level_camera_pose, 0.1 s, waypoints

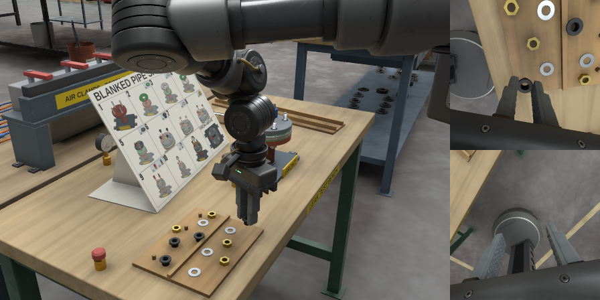R 552 222 1173, 0 100 0, 94 0 35, 57. L 44 482 723, 0 100 0, -62 0 78, 20. Base. Camera 541, 0 42 91, 100 0 0
R638556543500600500594500535057 L511621431500600500438500578020 B500500500

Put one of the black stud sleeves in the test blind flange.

R638556544500600500594500535057 L516612446500600500436499577017
